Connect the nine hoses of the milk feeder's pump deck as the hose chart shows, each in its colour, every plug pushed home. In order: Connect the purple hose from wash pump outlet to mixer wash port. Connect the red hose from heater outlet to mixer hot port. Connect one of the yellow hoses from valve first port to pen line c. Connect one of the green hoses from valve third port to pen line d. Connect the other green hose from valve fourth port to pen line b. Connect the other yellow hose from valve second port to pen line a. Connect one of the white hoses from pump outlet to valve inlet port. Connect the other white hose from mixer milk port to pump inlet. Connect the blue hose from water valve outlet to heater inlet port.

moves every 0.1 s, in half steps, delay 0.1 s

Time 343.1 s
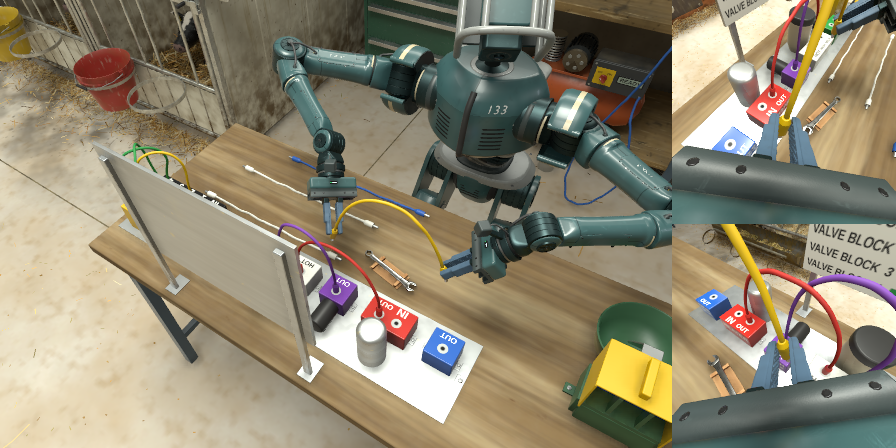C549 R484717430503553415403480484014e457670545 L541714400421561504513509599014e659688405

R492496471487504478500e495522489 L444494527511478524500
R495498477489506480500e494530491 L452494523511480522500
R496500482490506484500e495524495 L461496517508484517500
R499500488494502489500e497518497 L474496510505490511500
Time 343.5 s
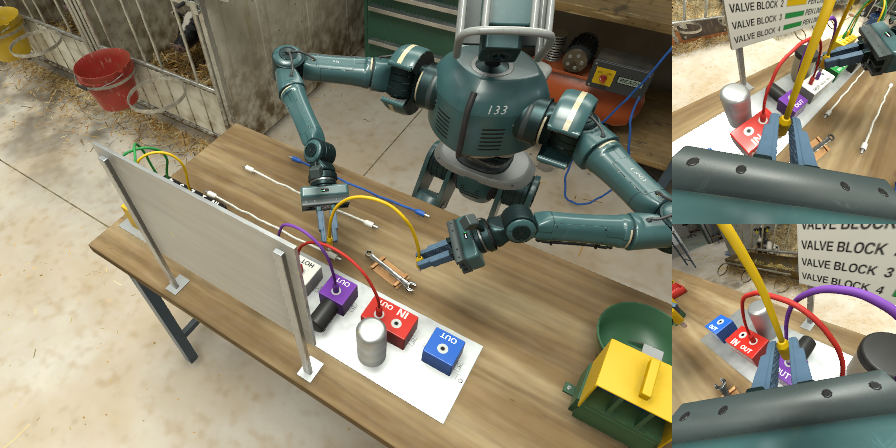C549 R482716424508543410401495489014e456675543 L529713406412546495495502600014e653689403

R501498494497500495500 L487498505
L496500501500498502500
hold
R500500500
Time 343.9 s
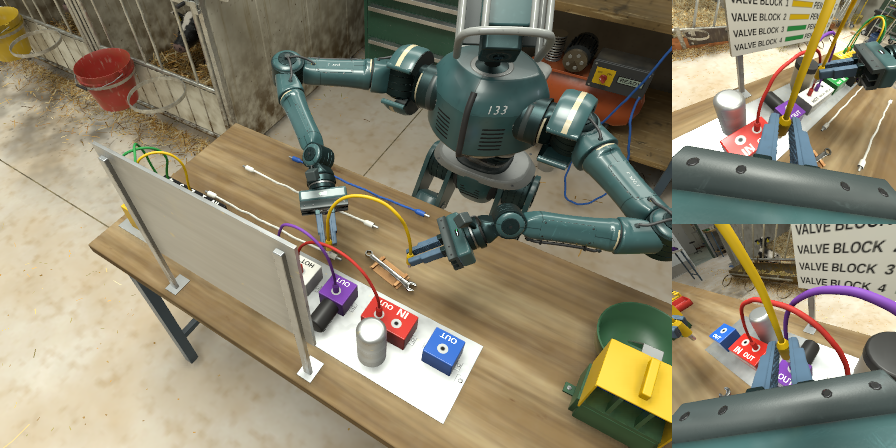C549 R482716423509540409401500490014e456678543 L526713407410542491490500600014e650692402

hold
hold
L502500500
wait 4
B500497498
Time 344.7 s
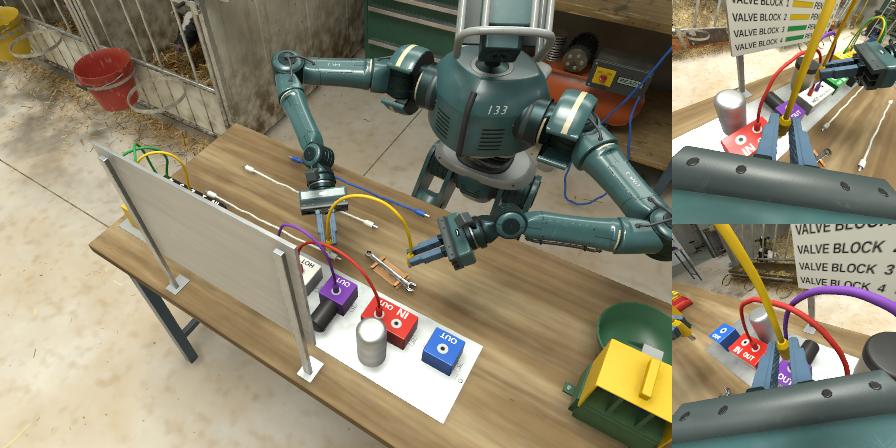C549 R482716423509540409401500490014e456678543 L526713407410542491490500600014e650692402

B500494497
B501490495
L500500500 B501487494
B501484492
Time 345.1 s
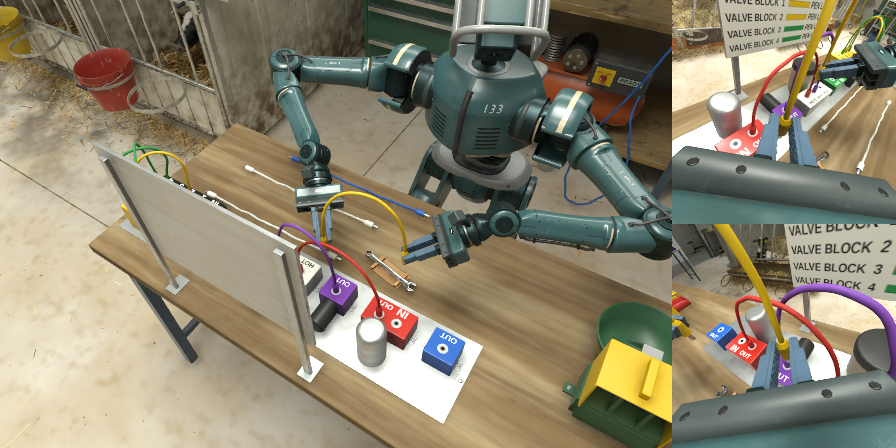C549 R477716426508540409400500491014e453678546 L521713410409542493492500600014e645692403

B501481491
B501478490
B501476489
B502474487
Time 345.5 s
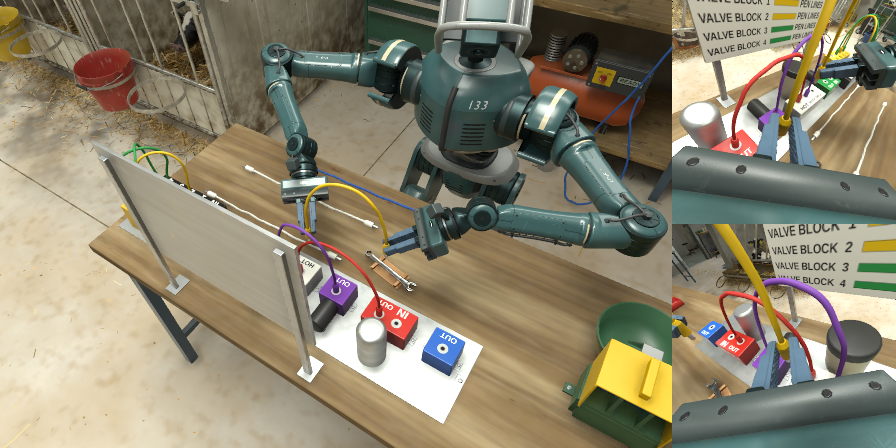C549 R466716434505540409400500494014e446678555 L510713417409542495495500600014e633692407

B502471486
B502469485
B501467484
B501466483
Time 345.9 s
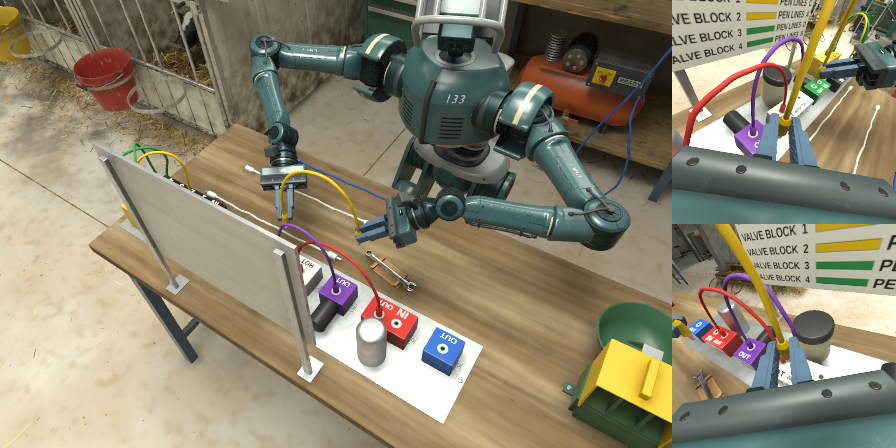C549 R453716445502540408400500498014e438678565 L496713426409542499499500600014e621692410

B502464482
B502463482
B502462482
B502461482
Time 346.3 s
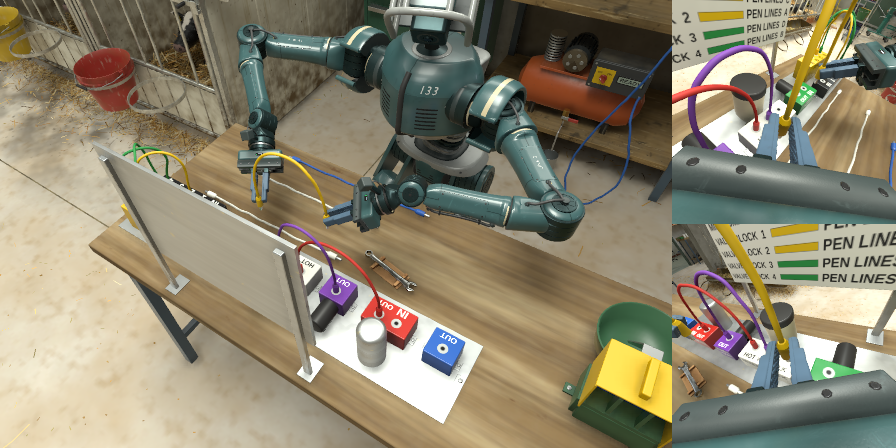C549 R433716463496540409400500504014e425678586 L475713441409542505505500600014e597692419

B502461481
B502461481
B502462481
B502462481
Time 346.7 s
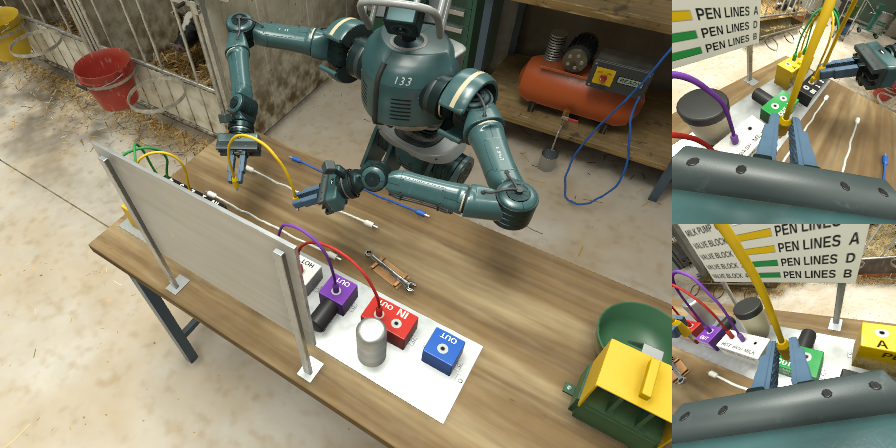C549 R416716482491540409401500510014e415678604 L456713457410542510511500599014e577692428

B502463482
B502464483
B502465483
B502467484
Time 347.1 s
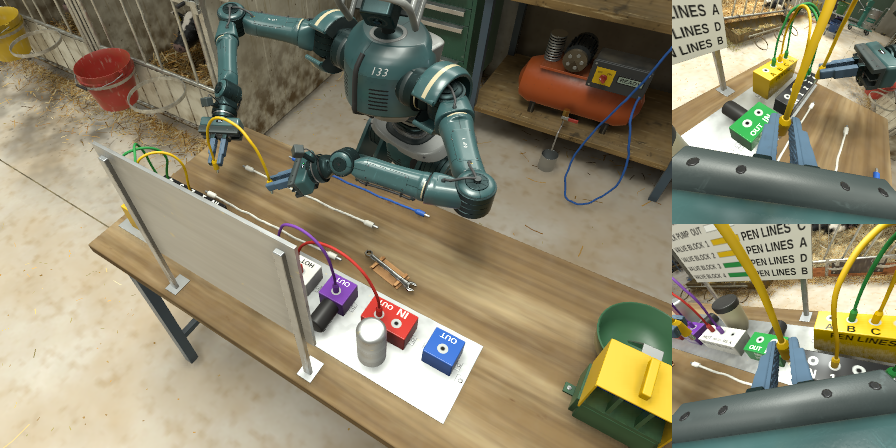C549 R400716500486540410401500516014e406678622 L439713473410542515516500599014e558692437

B502469485
B501471486
B501473487
B501475488
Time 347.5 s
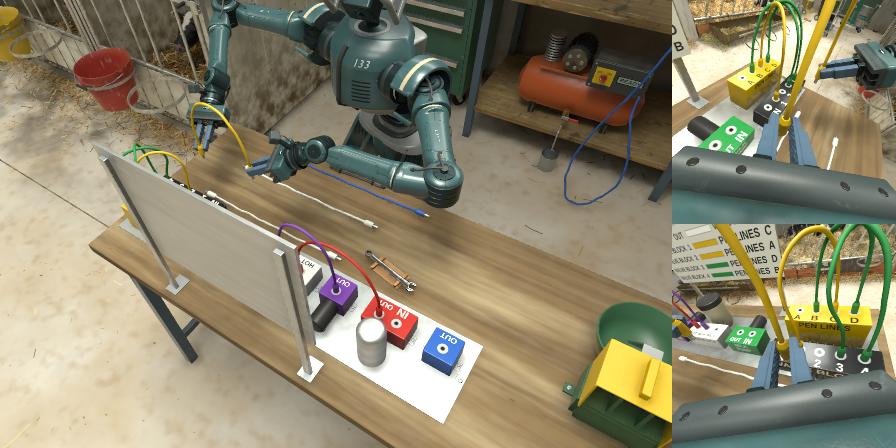C549 R390716513482540410402500519014e401678634 L427713485411542518520500598014e546692443

B502478489
B501481491
B501484492
B501487494
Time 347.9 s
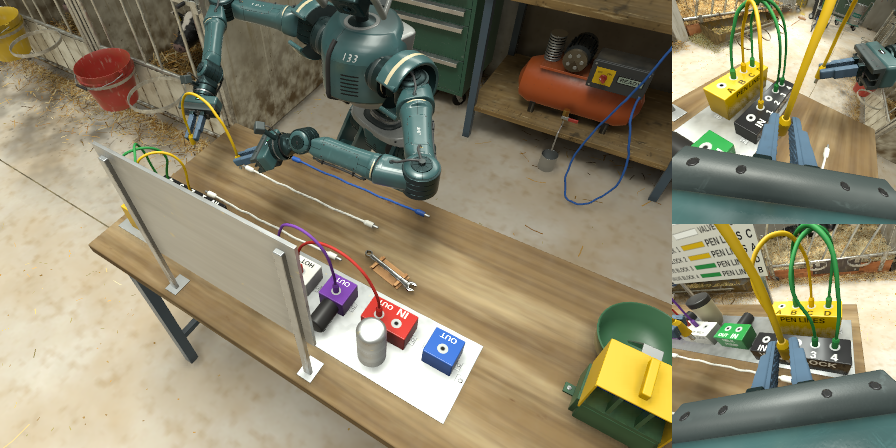C549 R381716525479540411403500523014e396678647 L418713496412542521523500597014e534692451

B501490495
B500493497
hold
hold
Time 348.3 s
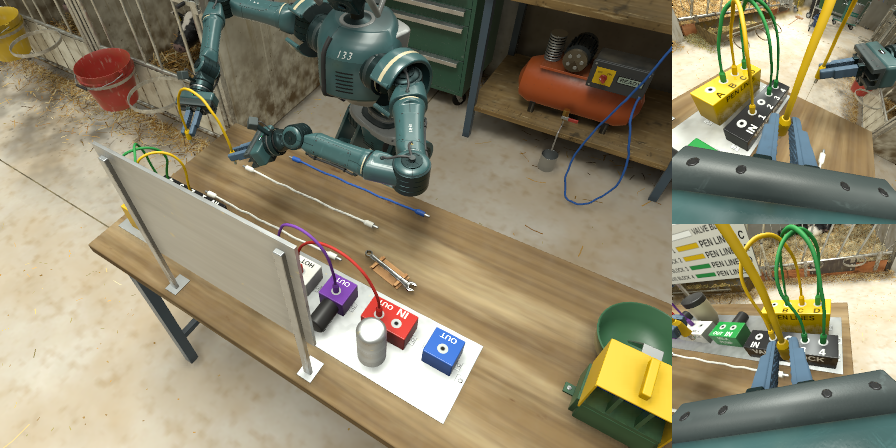C549 R378716529478540411403500524014e394678651 L415713499412542522524500597014e530692453

hold
hold
hold
R499500494 L487500480
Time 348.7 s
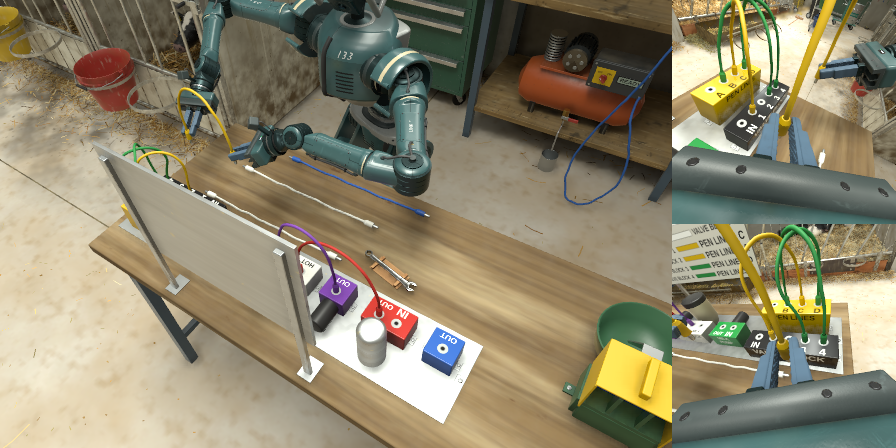C549 R379716529478540411403500524014e394678650 L415713499412542522524500597014e530692453

R497500488 L473500459
R496502482 L458502440
R498502480 L449502427
R497500478 L444502420500500502500
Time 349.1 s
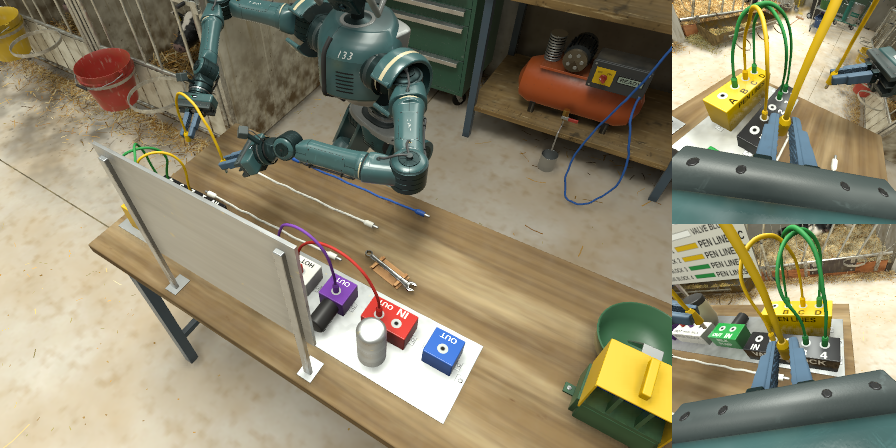C549 R378716525478540411403500524014e393678647 L407713487412542522524499597014e527690453

R495502477 L441502419
R494510473 L439506419
R492520465 L435510426
R490540453 L426524444498500502500
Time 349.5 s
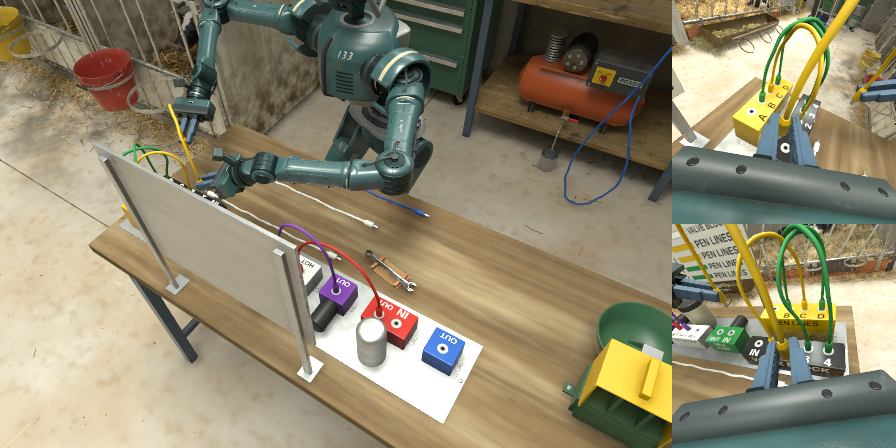C549 R377718519478540411403500524014e391680641 L394714469412541522524499597014e517694455

R488560445 L422536462
R486564446 L427540477
R487556450 L439536491
R488544454 L449530499
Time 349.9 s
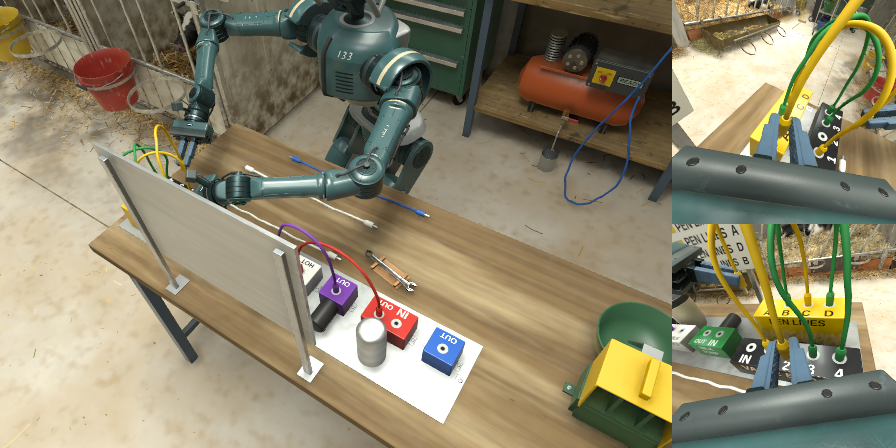C549 R374731507478540411403500524014e389691628 L378722463411541522524500597014e501701462

R486534456e500532455 L456526504
R488524462e502526463 L464520506
R489518470e502520465 L472516504
R492508483e502510479 L484510501
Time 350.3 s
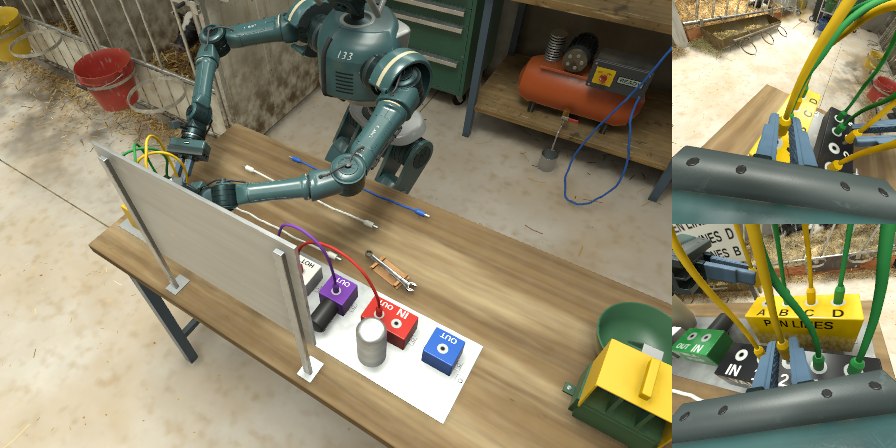C549 R371737499478540411403500524014e389696621 L371727464411541522524500597014e494704466

R497502495
hold
hold
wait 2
R504504499 L502502500500500502500
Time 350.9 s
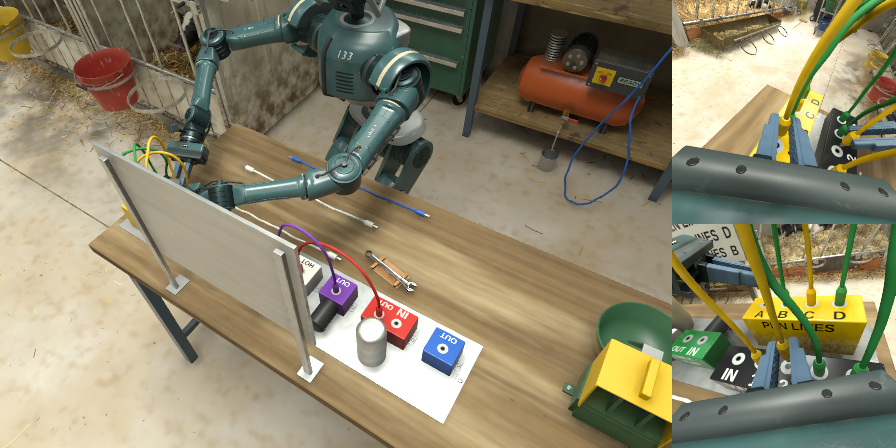C549 R370737498478540411403500524014e390697619 L370728464411541522524500597014e492704468

R506506499 L504506499501500504500
R506508499498500498500 L506512499503500503500
R504510499 L504516499
R502514500 L502520502500500502500
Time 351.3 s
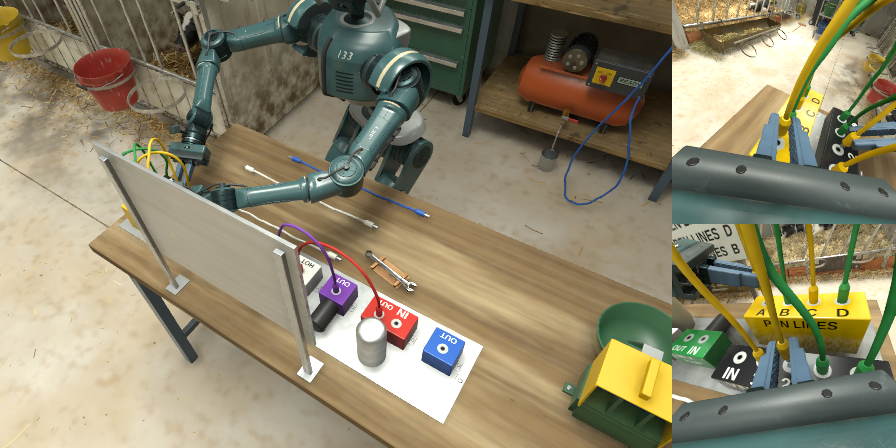C549 R372739498478540411403501524014e390700619 L371730463410539522524499597014e493707468

R500516500 L500522502
R500516500e504524501 L500520500
R500512500 L498514500
R500508500
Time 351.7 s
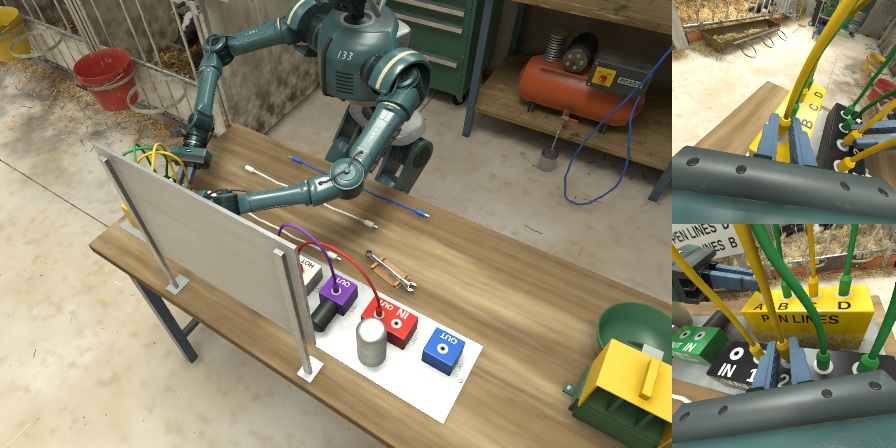C549 R372742498478540411403501524014e390703619 L371734463410538522524500597014e493709468

hold
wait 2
R500512500502500500500 L500514500
R500524500503500497500 L500524500502500498500
R498534502 L500534498501500496500
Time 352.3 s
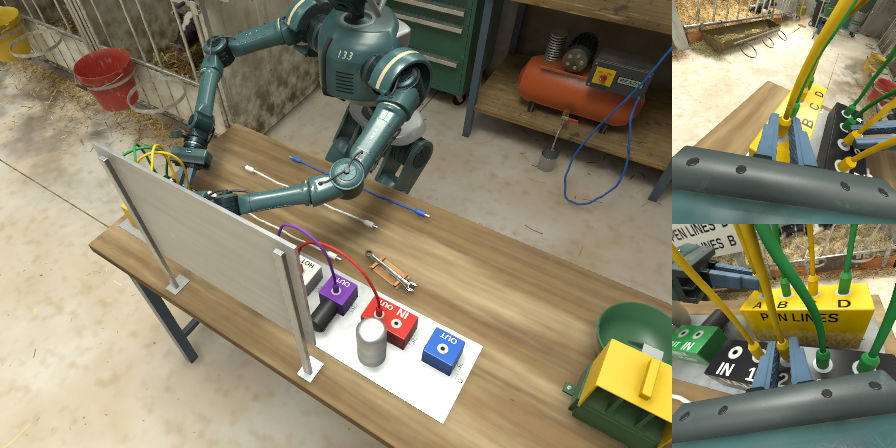C549 R371743498478539411403500524014e391705619 L371735463410537522524500597014e493711469

R497542503503502497500 L500542498
R497548503 L500552498
R495558503e507526496 L500560498500502492500
R495564503511502495500e505518495 L500566498
